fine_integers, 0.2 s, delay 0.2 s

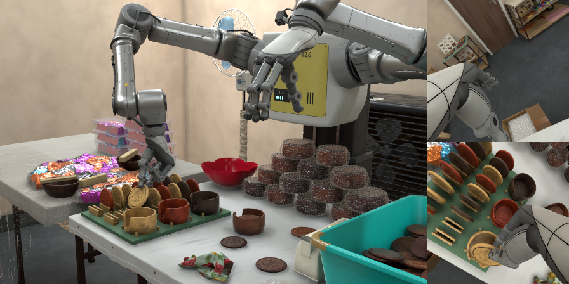R 570 -187 139, 55 -5 -84, -83 7 -55, 0, tips 17 40 135, 18 58 136, 7 49 68, -11 46 60. L 698 363 425, 0 0 -100, -100 0 0, 104, tips 9 10 133, 25 -112 135, 6 -113 135, -11 -113 131. Base. Camera 1421 923 560, -70 -69 -21, -70 71 0
56962,-18714,13872,-18231,19778,-5915,0,1682,4028,13451,1755,5829,13566,666,4871,6767,-1061,4558,6044,69786,36329,42520,22212,-22201,-26,10370,876,996,13308,2488,-11244,13485,650,-11259,13531,-1131,-11318,13131,0,0,0

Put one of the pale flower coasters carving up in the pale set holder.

57199,-18816,11251,-18231,19784,-5906,0,1813,5510,12949,2032,4387,13015,663,4863,6741,-1110,4610,6040,69799,36382,42494,22212,-22198,-32,10370,876,996,13308,2488,-11244,13485,650,-11259,13531,-1131,-11318,13131,-12,-1,-3
